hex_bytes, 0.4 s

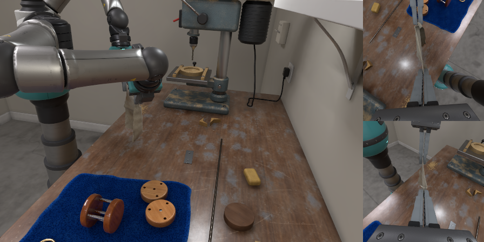R -116 285 673, -26 67 70, 93 -1 36, 2. L -179 295 803, 14 92 -36, -91 -2 -42, 2. Camera 466, 2 46 89, 100 -4 0

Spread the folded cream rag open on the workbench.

7DC7C181D80386480CF4C7EA83D7C481677584BF4F
